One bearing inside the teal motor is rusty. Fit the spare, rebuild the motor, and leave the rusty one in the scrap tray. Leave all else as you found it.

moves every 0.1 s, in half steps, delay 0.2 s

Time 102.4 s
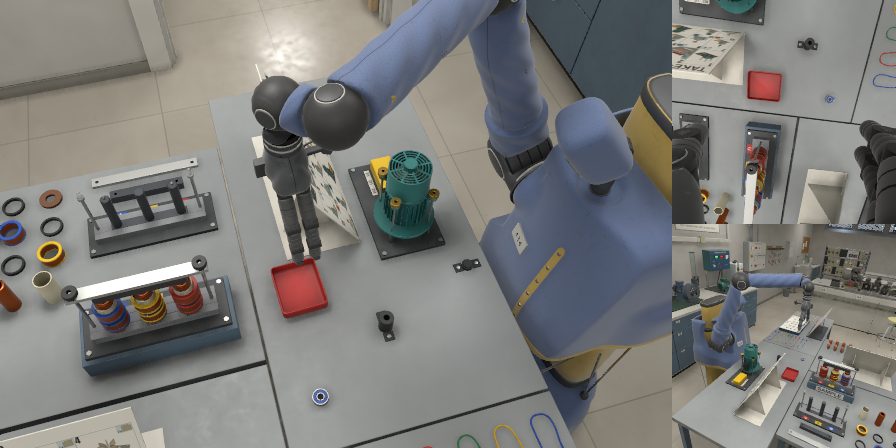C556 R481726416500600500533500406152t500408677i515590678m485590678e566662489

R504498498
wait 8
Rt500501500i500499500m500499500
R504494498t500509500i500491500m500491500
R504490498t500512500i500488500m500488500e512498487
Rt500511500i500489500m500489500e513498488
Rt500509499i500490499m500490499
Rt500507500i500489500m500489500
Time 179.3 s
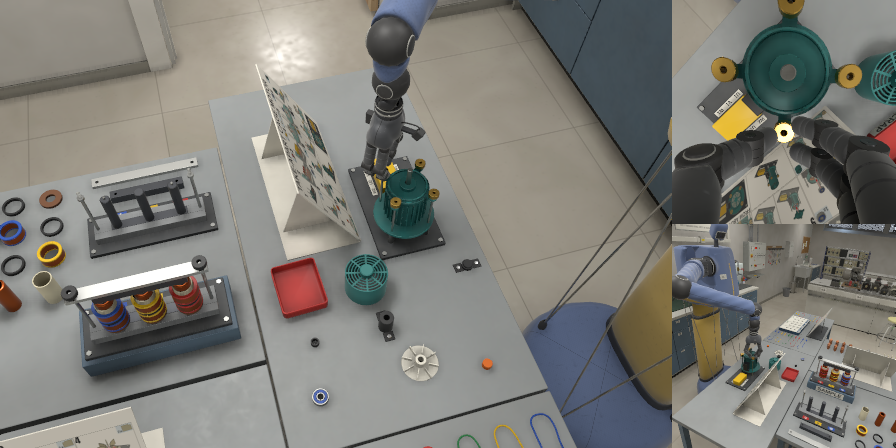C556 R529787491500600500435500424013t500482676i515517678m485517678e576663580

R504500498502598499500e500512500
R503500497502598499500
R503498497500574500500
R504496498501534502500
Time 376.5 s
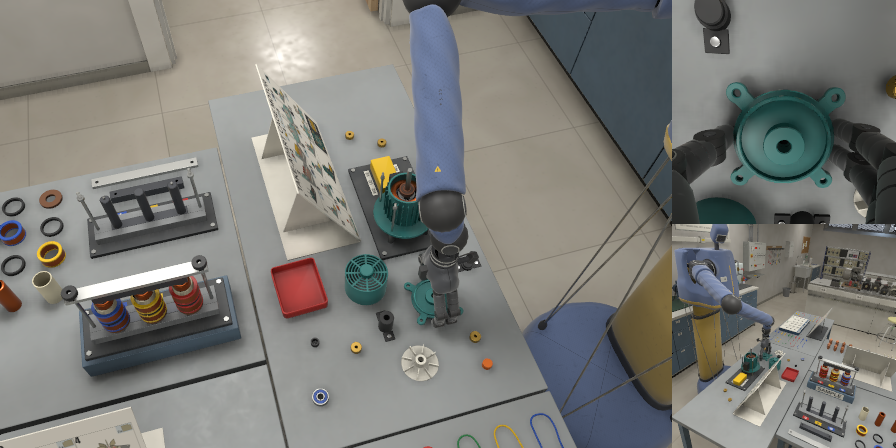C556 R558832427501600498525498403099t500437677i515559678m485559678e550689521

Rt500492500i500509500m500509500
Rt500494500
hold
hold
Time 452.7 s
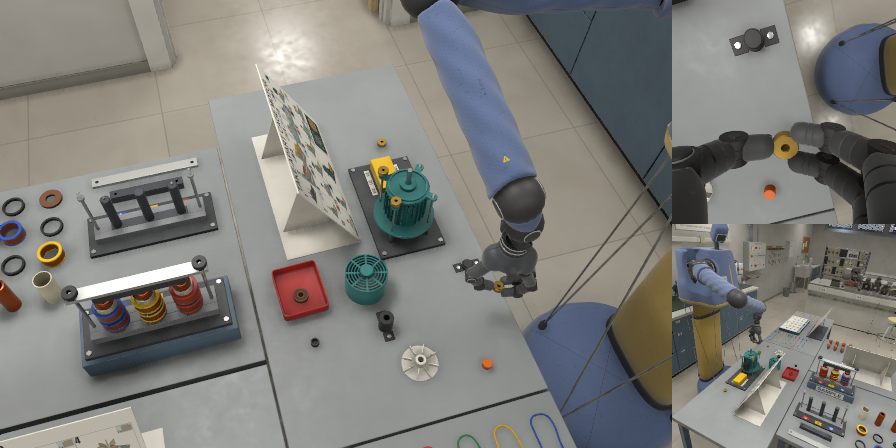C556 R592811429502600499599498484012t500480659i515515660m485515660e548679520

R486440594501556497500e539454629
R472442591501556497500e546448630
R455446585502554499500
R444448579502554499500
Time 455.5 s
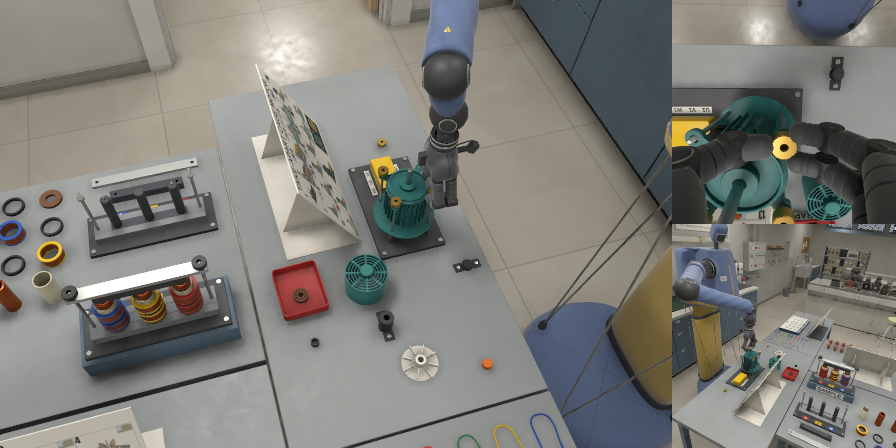C556 R557794475500600497508497400012t500479659i515514659m485514659e572666575

R505498496500596500500
R505496496500598500500e503510501
R505496496500598500500
R506498493500596500500
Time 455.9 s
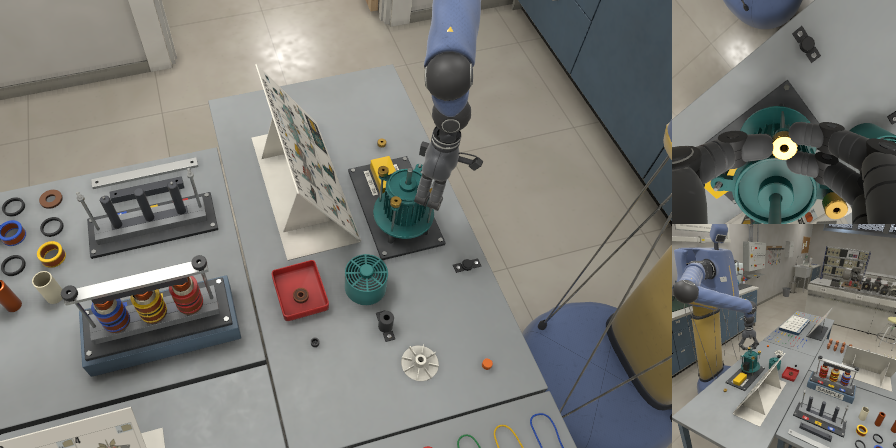C556 R557794475498600498443497418012t500479659i515514659m485514659e572667575

R506498493500588500500e499508498
R504498494500576500500
R504496494500544500500
hold
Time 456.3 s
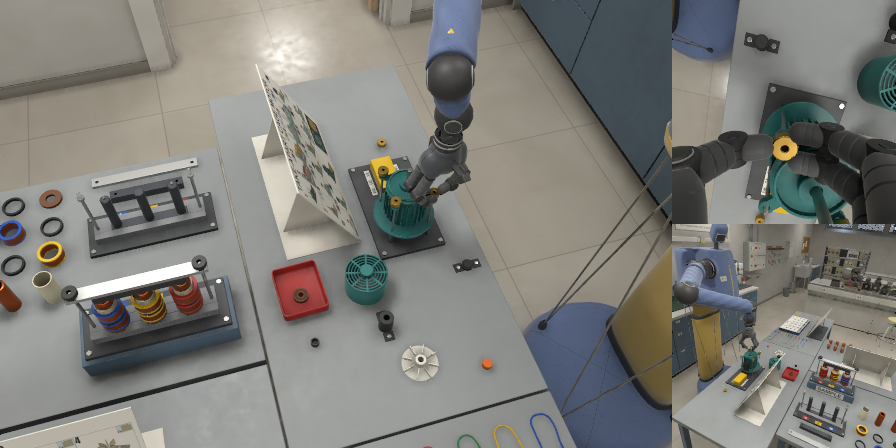C556 R558794475498600499405497470012t500480659i515514659m485514660e572669574

hold
hold
R504498494502502499500t500502499i500499499m500498499
Rt500499500i500501500m500500501
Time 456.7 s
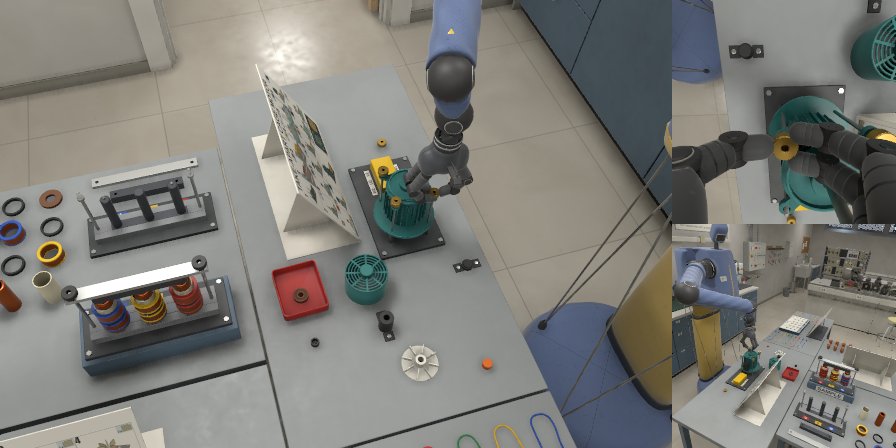C556 R558794475498600499402497482012t500480659i515514660m485515660e572669574

Rt500498500i500502500m500502500
Rt500497500i500503500m500503500
Rt500496500i500504500m500504499
Rt500492499i500510500m500509499
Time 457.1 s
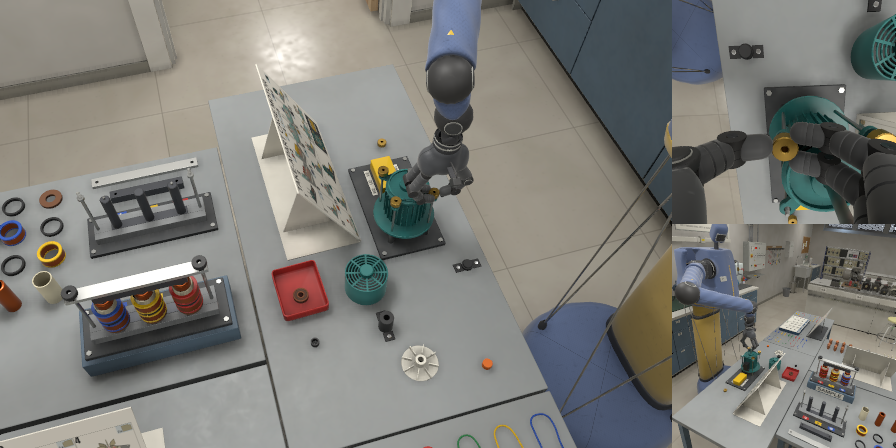C556 R558794474498600500402498483016t500478659i515515659m485517660e571669573

Rt500496500m500510500
Rm500508500
Rm500503500
Rm500499500
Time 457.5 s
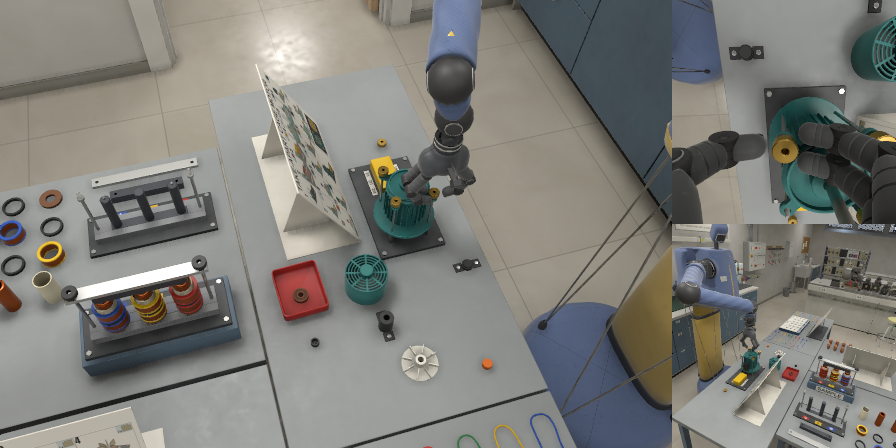C556 R558795474498600500402498483031t500472659i515524660m485527660e571669573

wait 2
R502492499
R502474499501498502500
R504452498501496502500
R504424498500484500500
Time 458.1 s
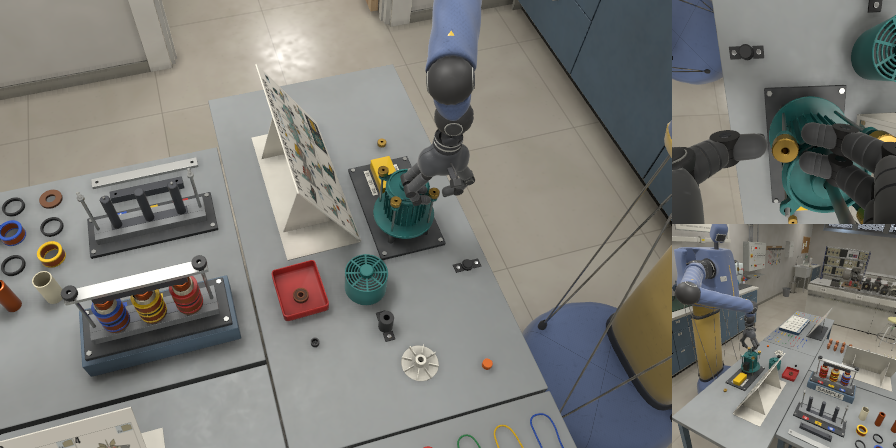C556 R558794474498600500402498483031t500472659i515525660m485526660e571668574

R503406501500470500500e516452517
R500392504500458500500e520440522
R499388507500452500500e524442523
R496384510501446497500e526440526
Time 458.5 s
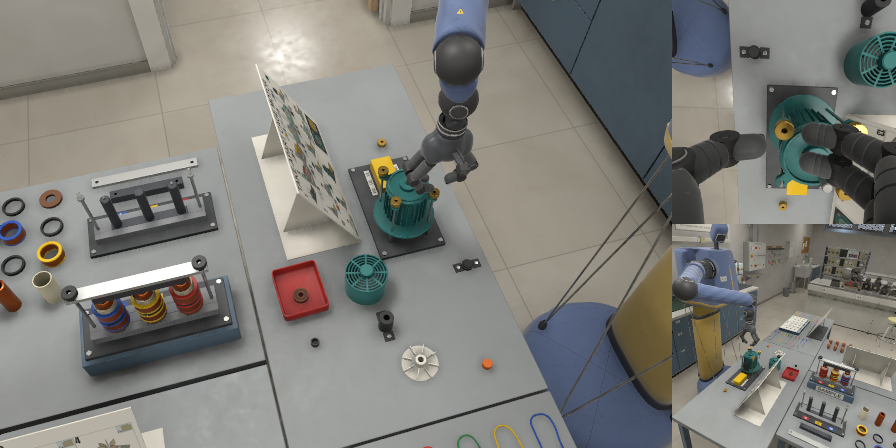C556 R558778475497600499405497468031t500472659i515525660m485526660e574659577

R497390519501442497500
R491392530502438499500
R489408541502438499500e543462543
R483430554502438499500e549460545
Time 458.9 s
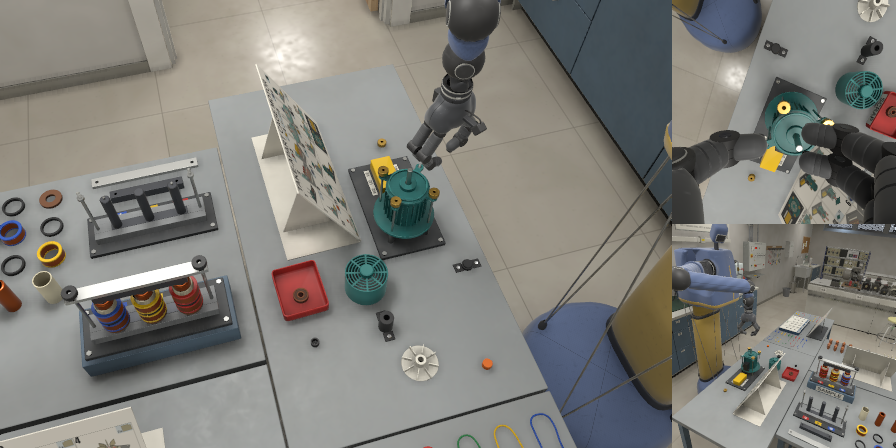C556 R557755478498600498425497434031t500472659i515525660m485526660e581648584

R481458564501442497500e553460545
R477494576502438499500e555486549
R475522581500434500500e554518554
R475546581500428500500e545538547
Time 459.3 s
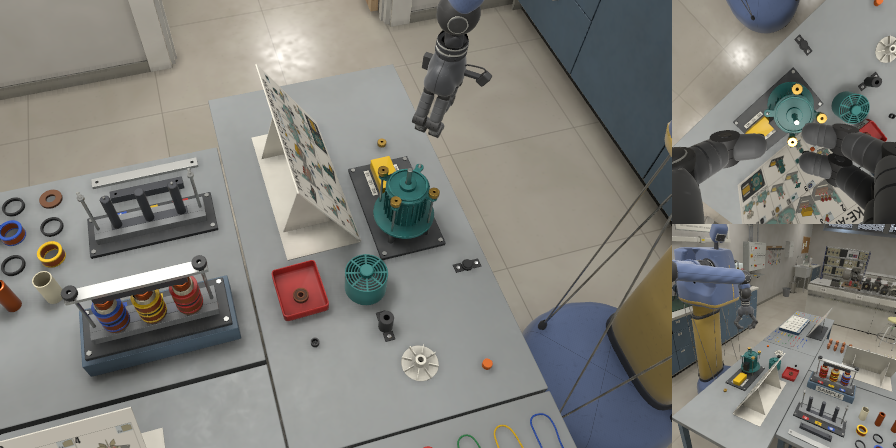C556 R552743490499600497460497408031t500472659i515525660m485526660e591641593

R477560576501426502500e537542537
R479570571503424501500e531538533
R481574566501426502500e528536527
R482578561501424502500e522534521
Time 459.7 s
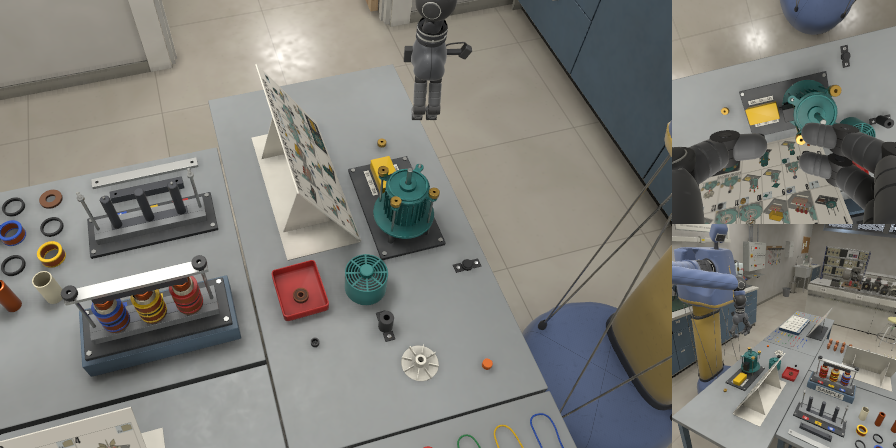C556 R547754508501600497512497401031t500472659i515525660m485526660e599648602

R483582563501422502500e522534521
R482586561501422502500e515532516
R484588561499424503500e513534512
R482588557499426503500e508524510
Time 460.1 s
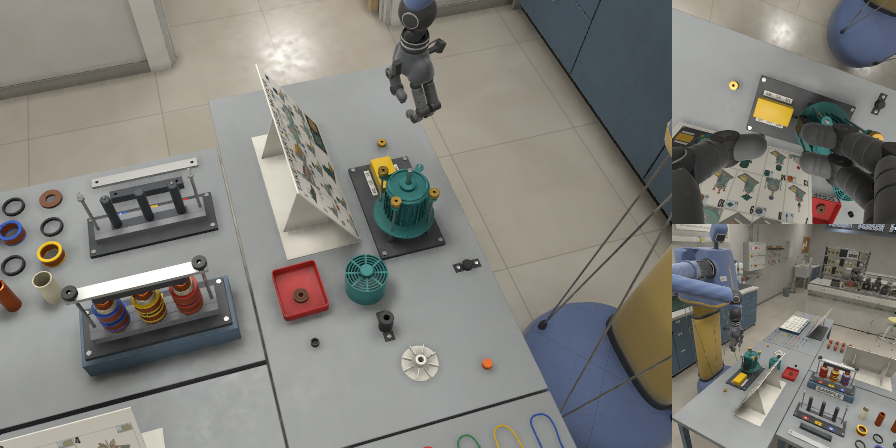C556 R542771521503600498563497422031t500472659i515525660m485526660e603654605

R486592555501428502500
R485592554502432504500
R486592551500436504500
R486594551499440503500e491528495
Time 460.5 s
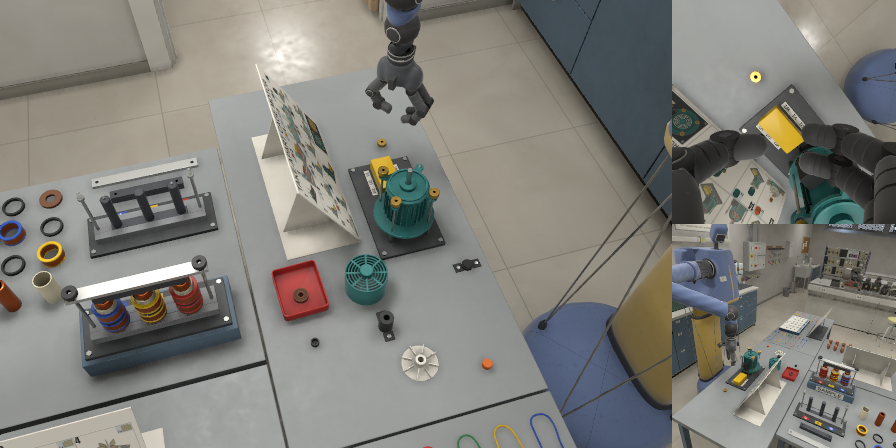C556 R538791534504600499594496465031t500472659i515525660m485526660e602659605

R485594549499444503500e481522486
R486592545499452503500
R488588539500460504500
R494574528502470504500
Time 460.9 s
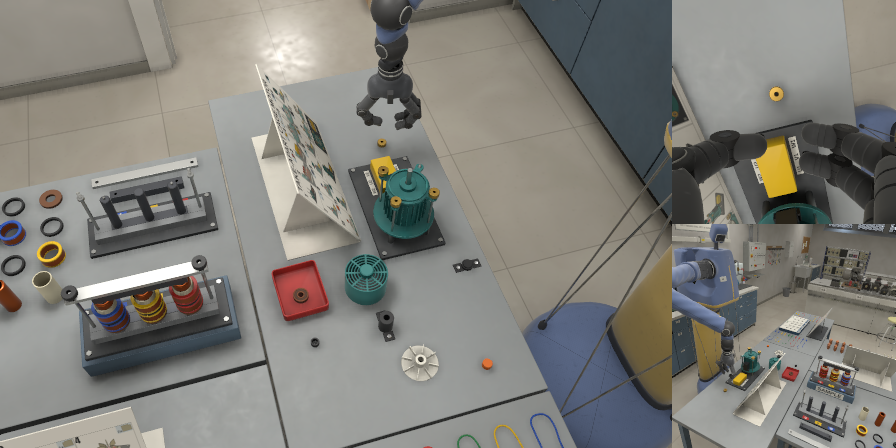C556 R534811545504600500600496507031t500472659i515525660m485526660e599664603

R498552516501482502500e493536492
R502526504e499528498
R504508500499498503500e506518504
R501496497
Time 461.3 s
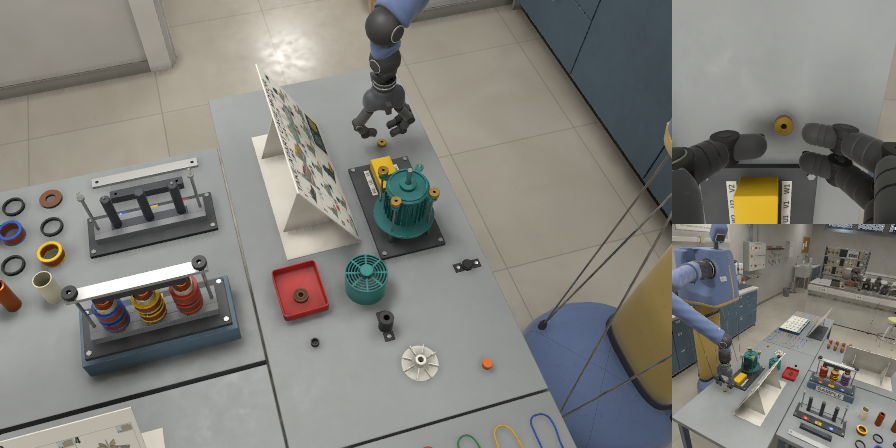C556 R533826550504600501597496525031t500472659i515525660m485526660e597670601

R501496497
hold
hold
R501512497e496518495
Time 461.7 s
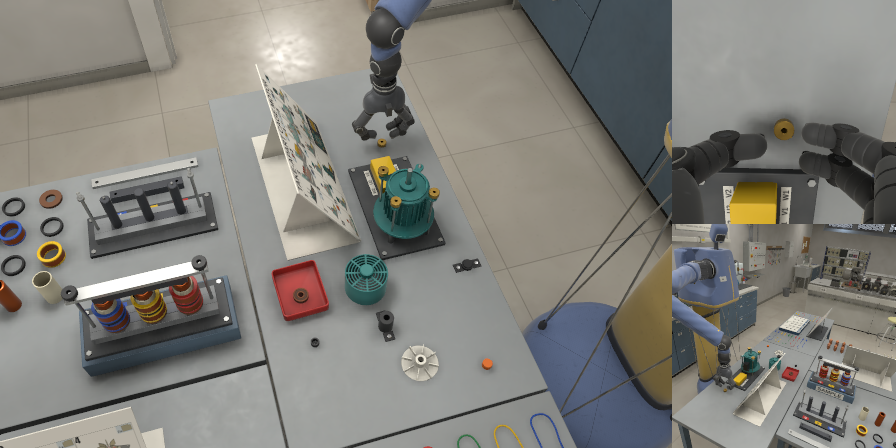C556 R533826550502600500597498526031t500472659i515525660m485526660e598671602

R503528497e493534492
R504536498e495540493
R501532497e501540497
R501524497
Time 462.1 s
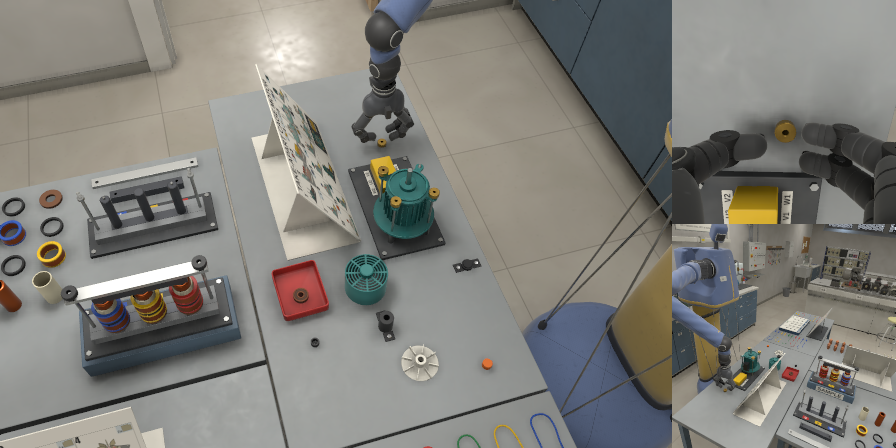C556 R533831550503600501597497526031t500472659i515525660m485526660e597676601

R504520498
R504510498
hold
hold
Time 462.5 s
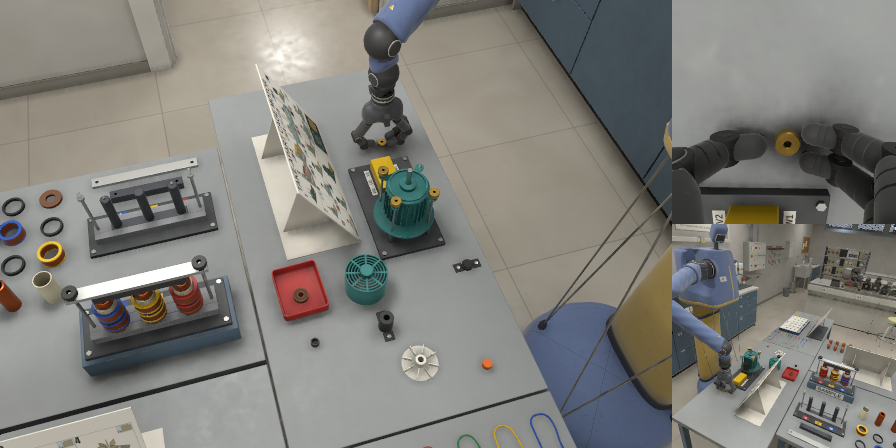C556 R533836550503600500597497525031t500472659i515525660m485526660e597679600

Rt500504500i500496501m500496501
Rt500505500
Rt500505500i500495500m500495500
Rt500504500i500495500m500494500
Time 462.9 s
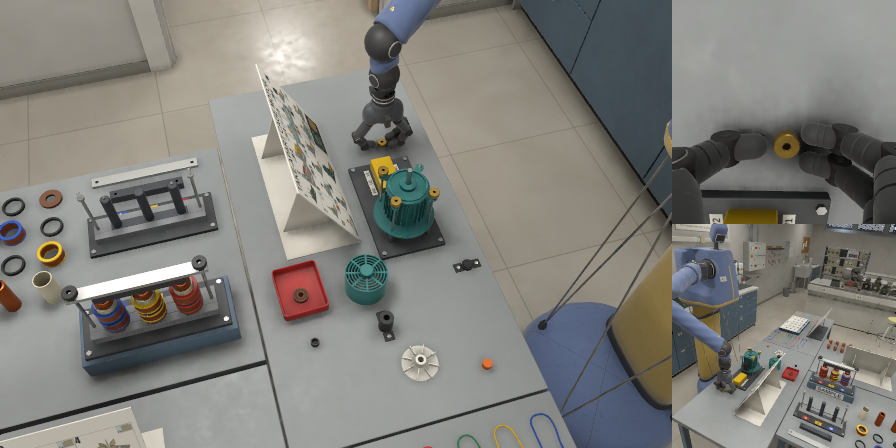C556 R533837550502600500597498525025t500475659i515523660m485523661e597679600

Ri500495500m500494500
Rt500503500i500495500m500495500
Rt500503500i500495500m500494500
Rt500500499i500499500m500494500
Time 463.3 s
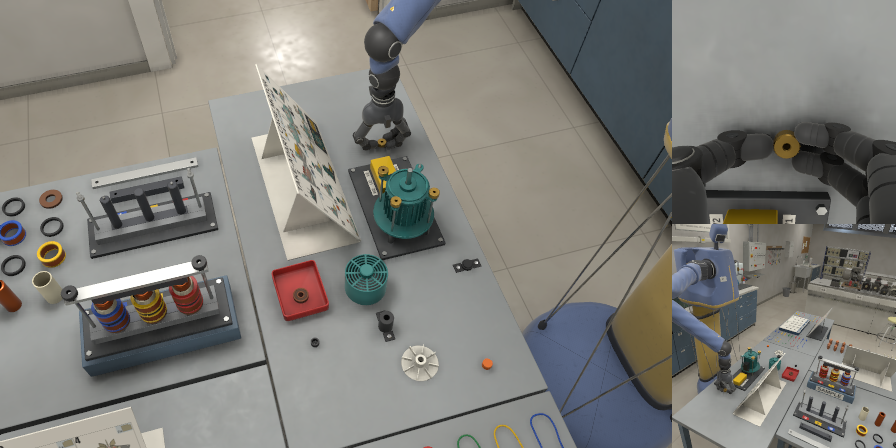C556 R533837550502600500597498525016t500479659i515518660m485517661e597679600

Rt500498499m500498499
Rt500501499i500498499
Rt500505498i500497498m500499498
hold
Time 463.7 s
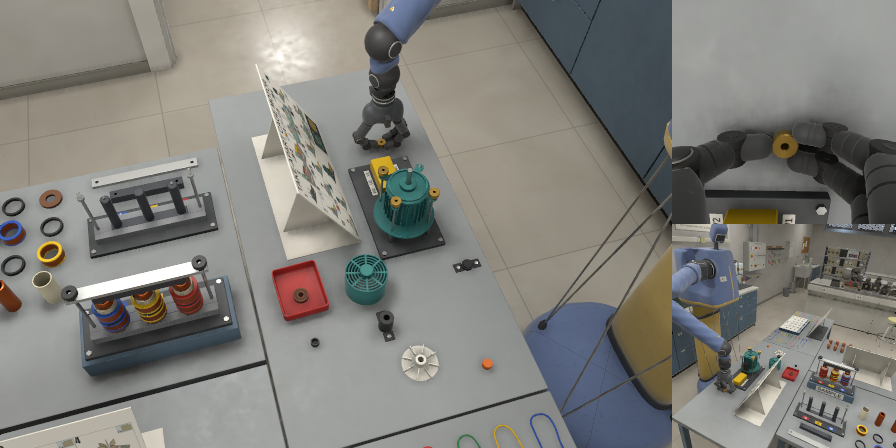C556 R533837550502600500597498525015t500478659i515517661m485514660e597679600

Ri500497499m500498499
Ri500496499
Rm500497499
hold
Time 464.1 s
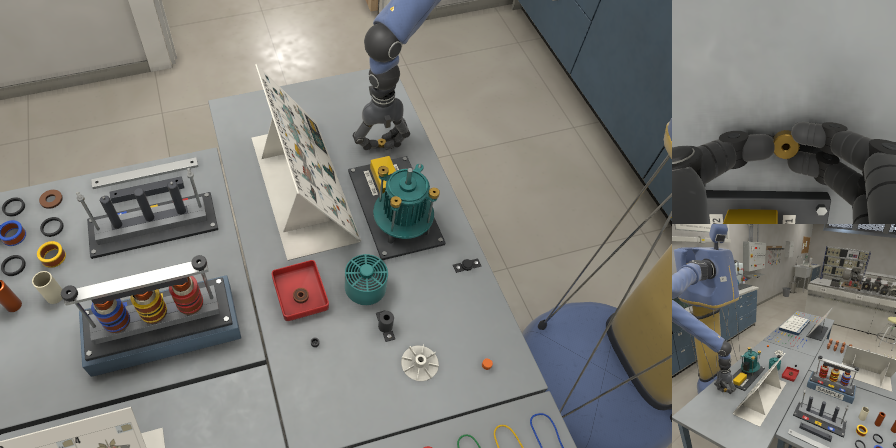C556 R533837550502600500597498525013t500480658i515516660m485515660e597679600

hold
R502492499
R502486499
R501480497
R501474497
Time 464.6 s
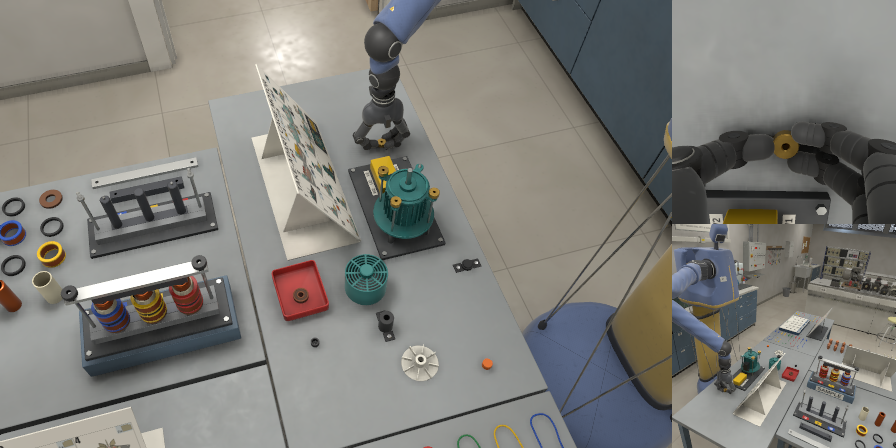C556 R533836550502600500597498525012t500480658i515516661m485514660e597679601

R502472499
R502474499
R504482498
hold
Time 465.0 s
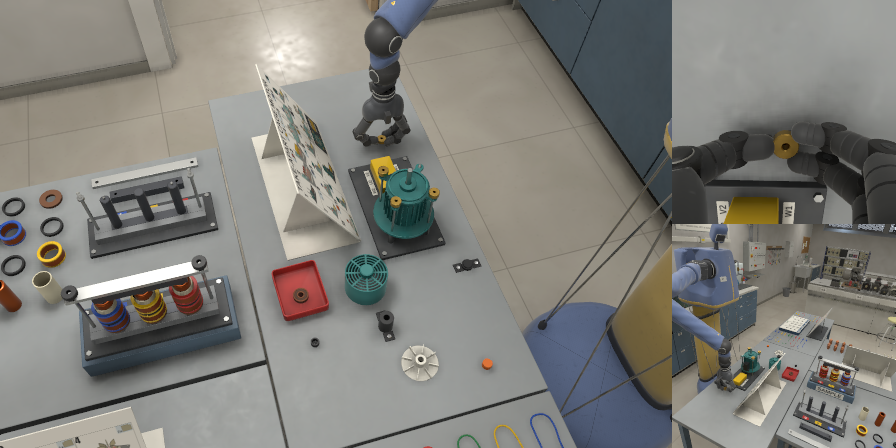C556 R532832550502600500597498525012t500480658i515516661m485514660e599677602

hold
hold
R505476491
R508456482
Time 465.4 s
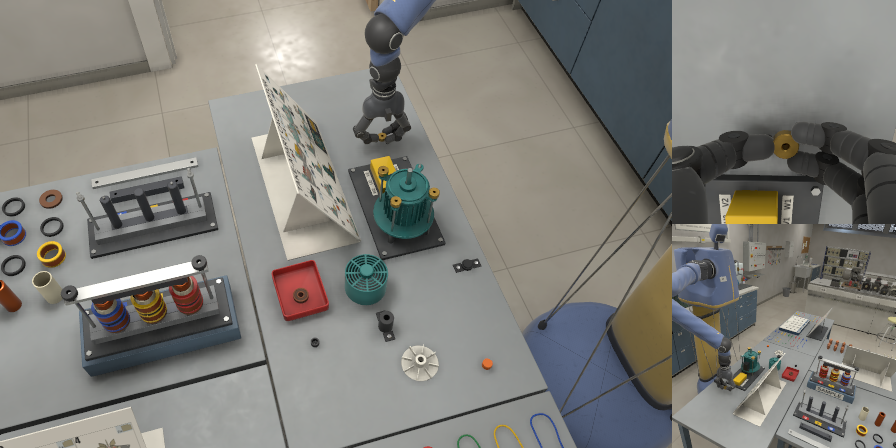C556 R533830550502600500597498525012t500480658i515516661m485514660e599677602

R515436462500498500500
R522428443
R525424429502496499500e491478495
R526424425502496499500i500496498e485474491
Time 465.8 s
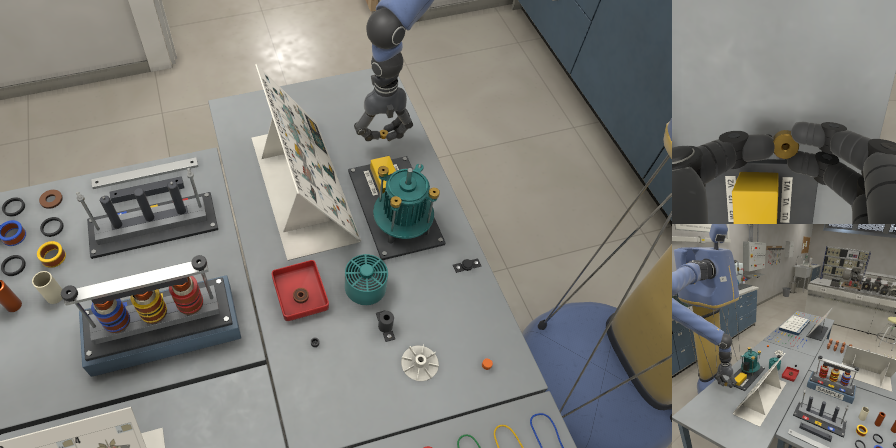C556 R535821544502600500596498526012t500480658i515516661m485514660e601674604

R527426422499494498500t500504498i500495497
R529428421499494498500m500497498
R529432421t500505498m500496498
R529434417501496497500
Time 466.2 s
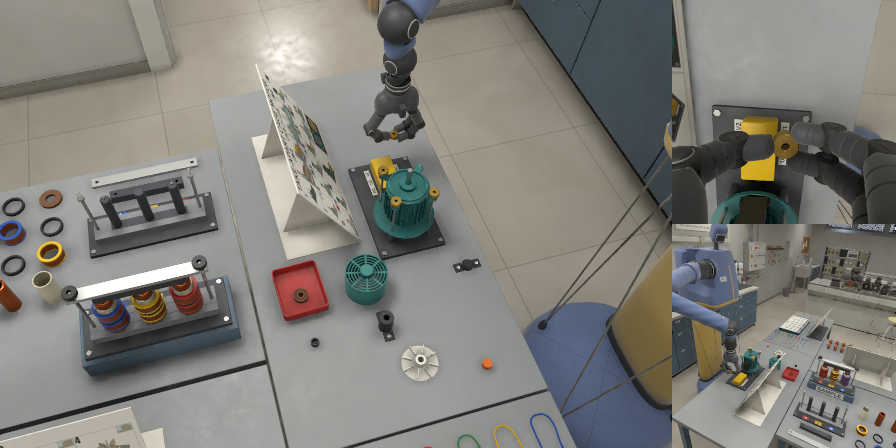C556 R540806529502600500596498529012t500480658i515516660m485514660e599669603

R530436414501494497500
R530438414e464480469
R529448417499496498500e462478466
R527458422
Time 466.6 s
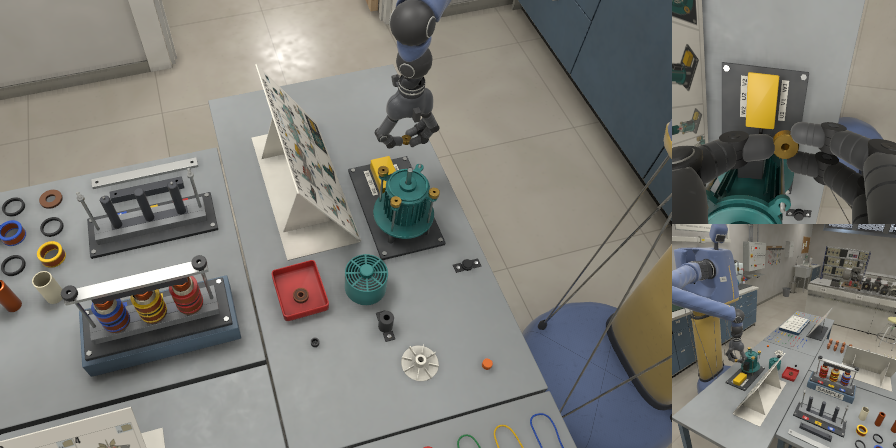C556 R545793512502600501595498533012t500480658i515515660m485514660e592665597

R523482439
R516504461500498500500
R510520481
R505522491
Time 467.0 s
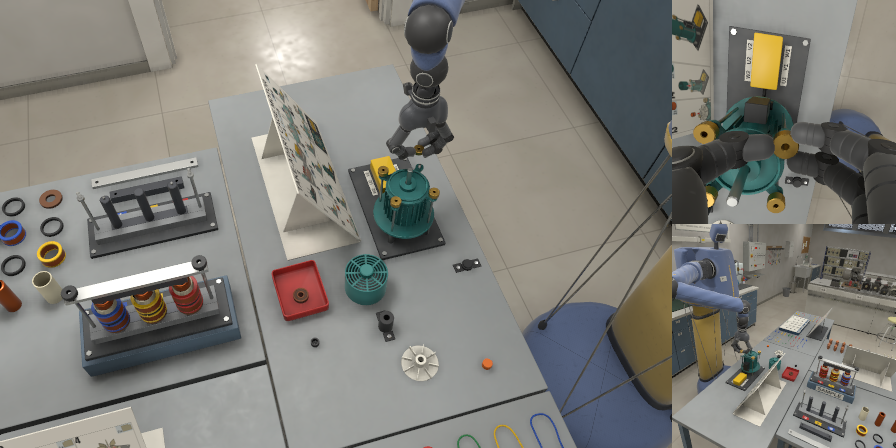C556 R550787498502600501594498534012t500480658i515515660m485514660e585664591

R504514498
hold
hold
hold
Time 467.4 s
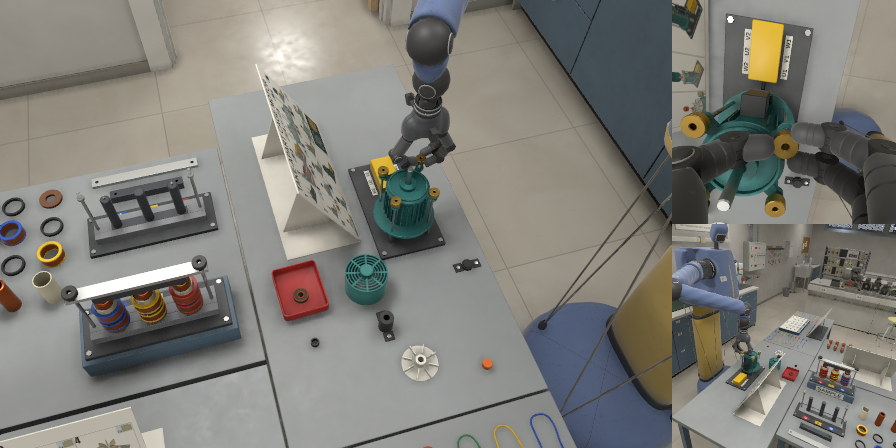C556 R551791497502600501594498535012t500480658i515515660m485514660e584665589

R504506500
R505514502
R505516502
R504512498
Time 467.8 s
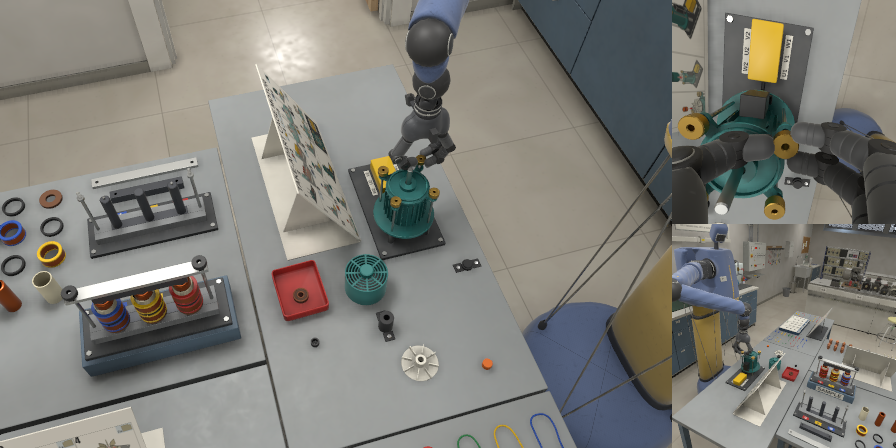C556 R551793497502600501594498535012t500480658i515515660m485514660e584666590

R504506498
hold
R504498498
hold
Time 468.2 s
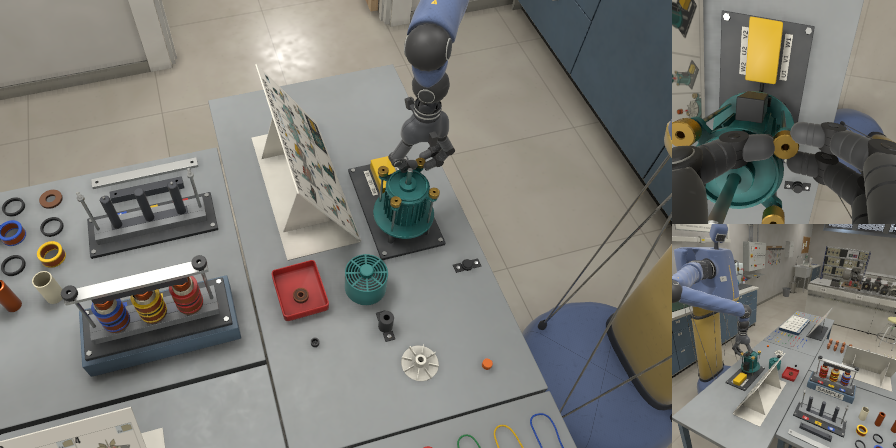C556 R551795497502600501594498535012t500480658i515515660m485514660e584667589

R504498498500504500500
R504498498500530500500
R502498499500558500500e503502503
R503498501500582500500
R503498501500592500500
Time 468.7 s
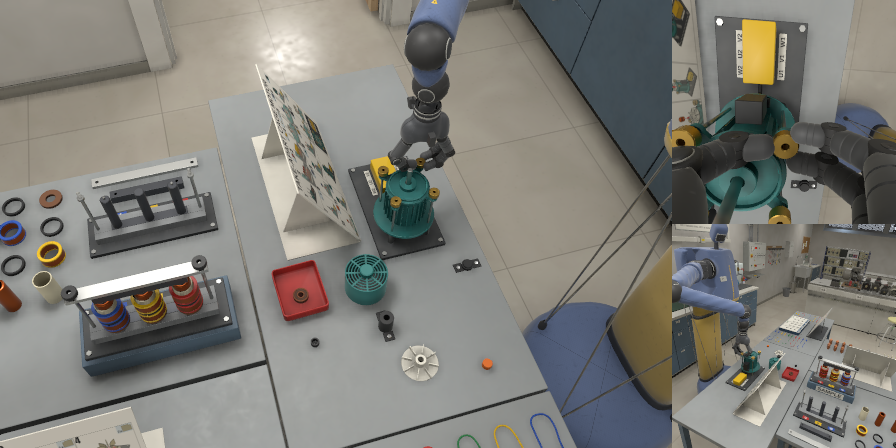C556 R551795497502600500599498514012t500480658i515515660m485514660e584667590

R503498501500598500500e510510509
R503498501500600500500
R504498500500600500500
R504498500500602500500e510508509
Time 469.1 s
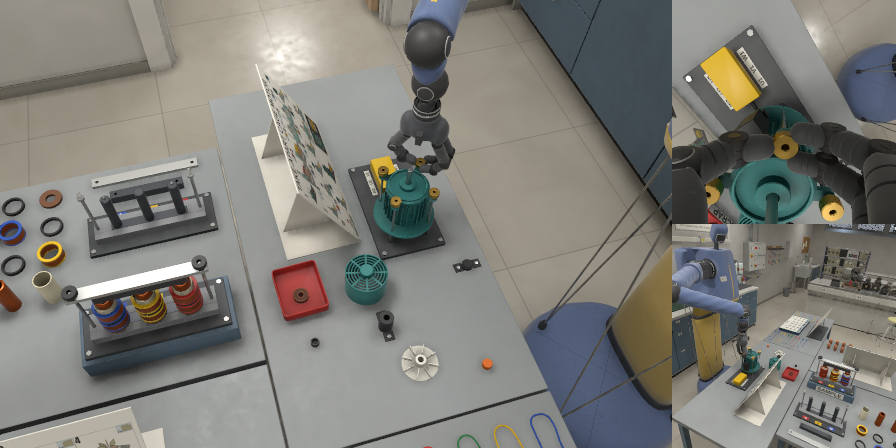C556 R551795497502600498585497448012t500480658i515515660m485514660e586669592

R504498500500596500500
R504496500500588500500
R504496500500566500500
R504498500500534500500
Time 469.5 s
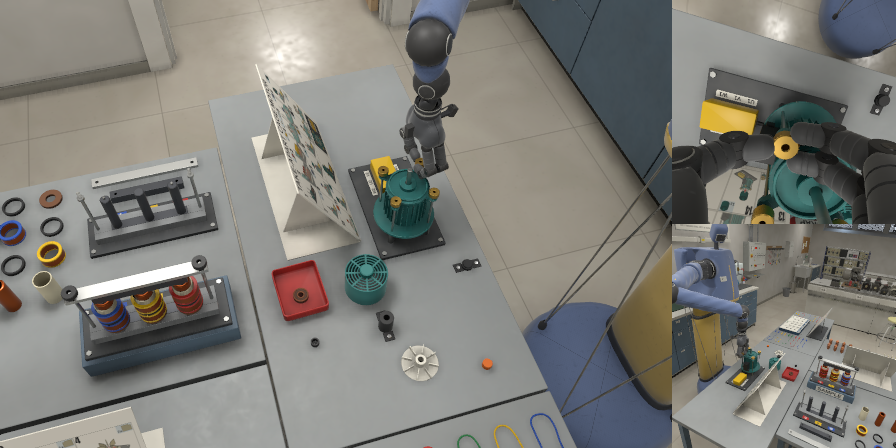C556 R551795498501600497532497405012t500480658i515515660m485514660e588670593

hold
hold
Rt500504498m500497499
Rt500501500i500498500m500499500
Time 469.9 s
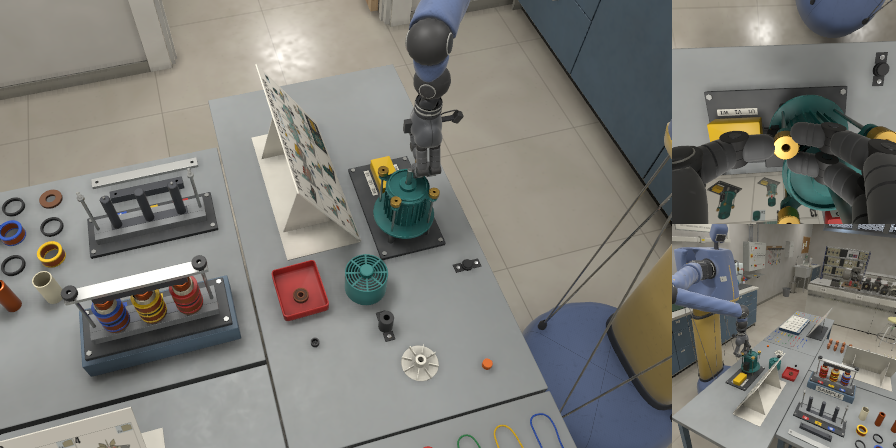C556 R551795498501600497517497402013t500480659i515516660m485515660e588671594

Rt500499500i500501500m500501500
Rt500498500i500502500m500502500
Rt500497500i500503500m500503500
Rt500496500i500504500m500504500
Rt500493500i500509500m500511500
Rt500495500m500512500
Rm500511500
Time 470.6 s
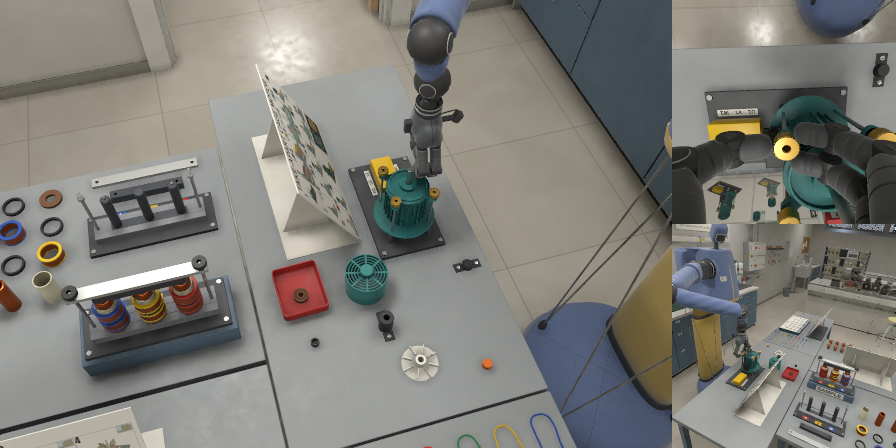C556 R551795498501600497518497402022t500475659i515521660m485519660e589671594

Ri500502500m500508500
hold
Rm500502500
hold
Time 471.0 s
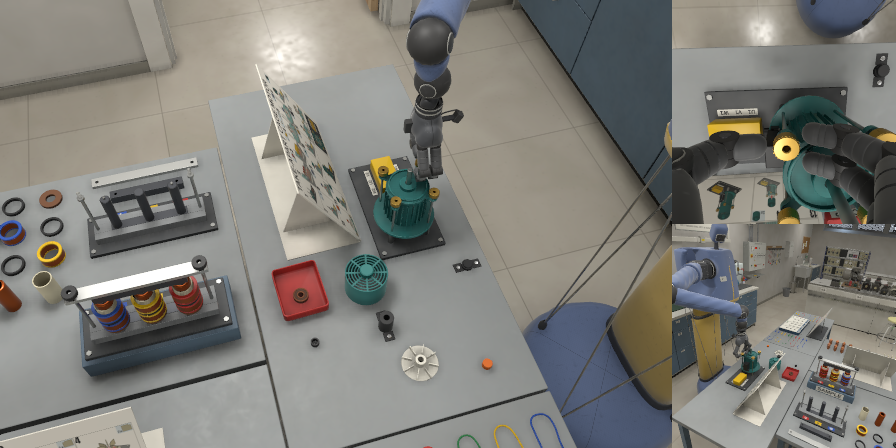C556 R551795498501600497518497402033t500472658i515526660m485531660e589671594

Rm500497500
Rm500495500
R502494499
R502480499m500496500
R503462497
R503446497m500499500
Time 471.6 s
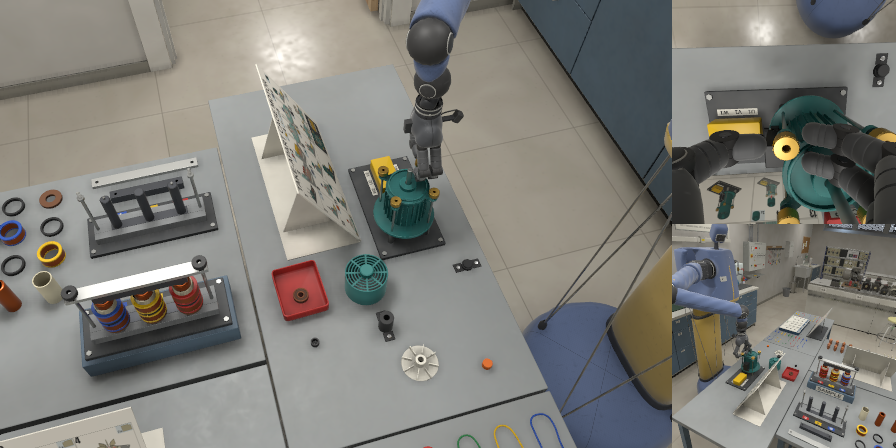C556 R551794498501600497518497402032t500472659i515526660m485527660e589671594

R503434497e506472509
R504428498502500499500e507464506
R502430499e504450505
R502442499e505458502
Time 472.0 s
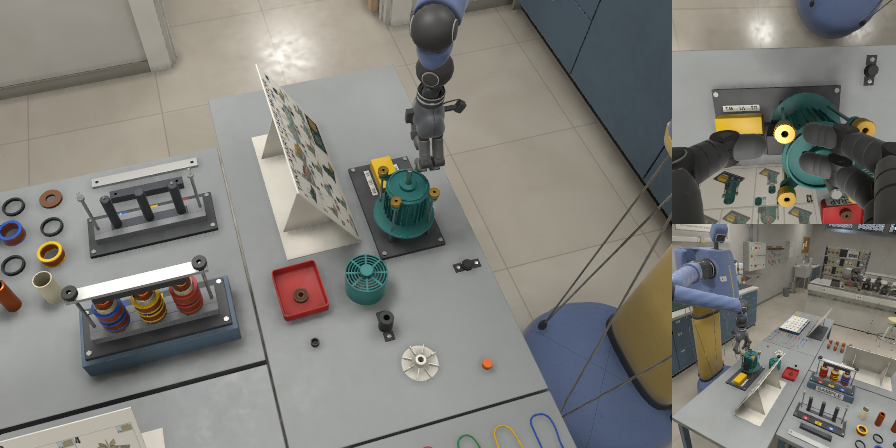C556 R551783498500600497518497402031t500472659i515526660m485526660e590665595

R501458497e502464499
R504480498e503486503
Re500490500
hold
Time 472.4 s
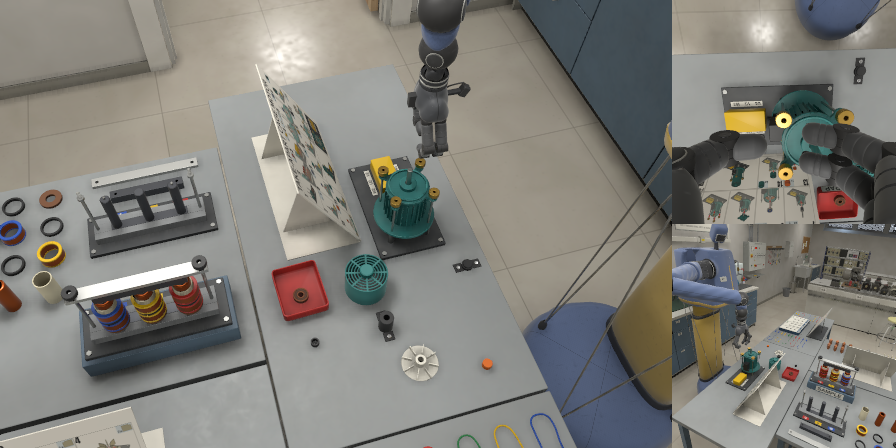C556 R551772498500600497518497402031t500472659i515526660m485526660e591657595

hold
hold
hold
Rt500498502i500502502m500502502
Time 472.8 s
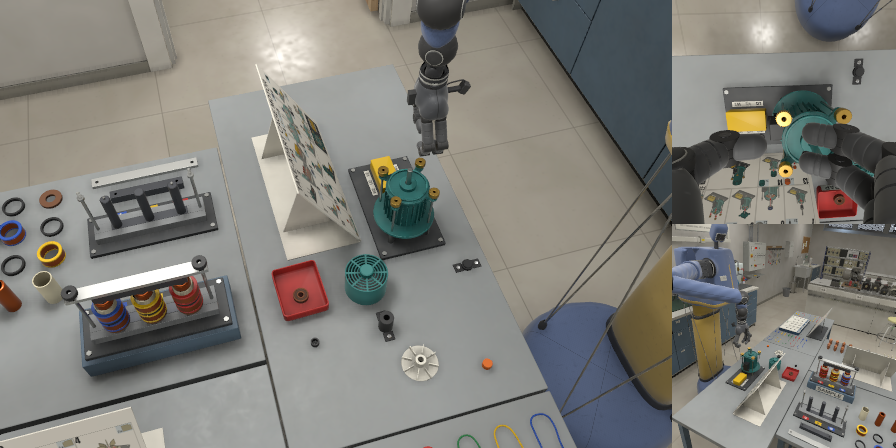C556 R551772498501600498518498402031t500472659i515526660m485526660e590657595

Rt500487512i500514512m500514512
Rt500466520i500537520m500537520
Rt500451517i500555516m500555516
Rt500454508i500549506m500549507
Rt500469499m500530499
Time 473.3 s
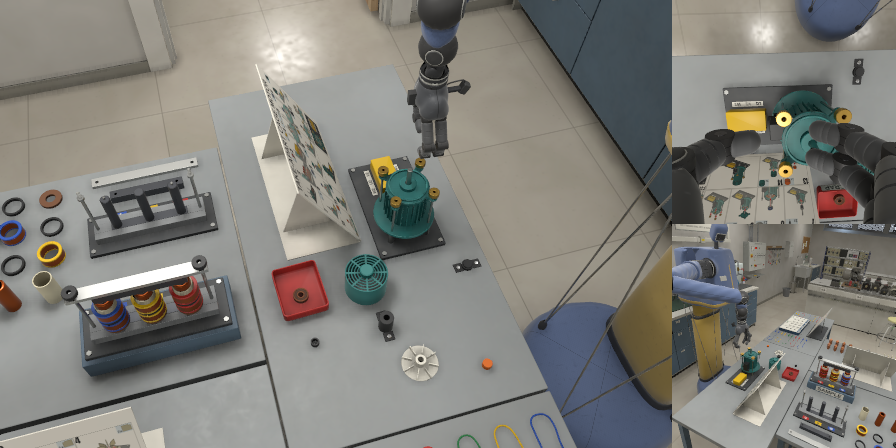C556 R551772498501600498518498402076t500451675i515550677m485549676e590657595

Rt500483497i500512498m500513498
Ri500504499m500504499
hold
R503492497500492500500t500507500i500493500m500493500
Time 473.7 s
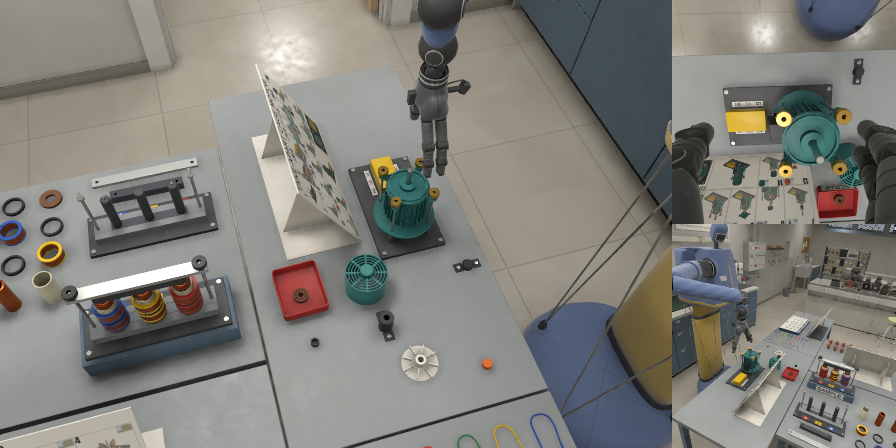C556 R551772498501600498518498402152t500410677i515590679m485590678e590657595

R503482497500476500500t500512500i500488500m500488500
R502472499500456500500
R502468499501438502500t500509499i500490499m500490499
R504466498501428502500t500507499i500490499m500490499e505484502
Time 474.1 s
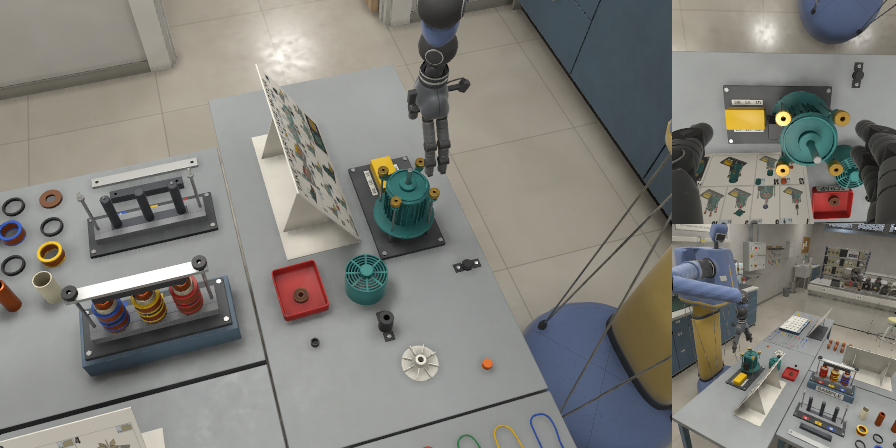C556 R551770498501600498529497404141t500417677i515581679m485581679e590656595

R505466496500422500500t500506500i500490500m500489500e502482499
R503468497500422500500t500506500i500489500m500488500e502484499
R501470497500420500500t500507500i500488500m500488500
R504480498502420499500t500507500i500489500m500488500
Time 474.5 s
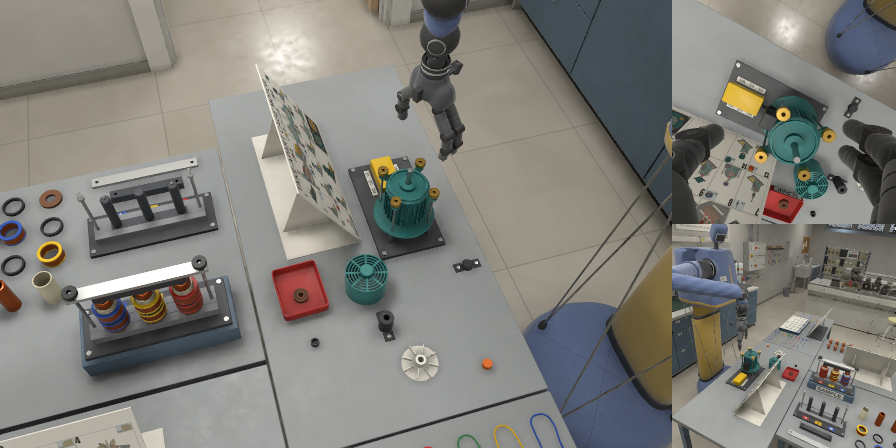C556 R551764498501600498574498433120t500426677i515569678m485569678e591652595

R503490497503422501500t500508500i500489500m500488500
R503504497501422502500t500508500i500488500m500488500e496500495
R504514498500422500500t500509500i500488500m500488500
R504518498500420500500t500509500i500488500m500488500
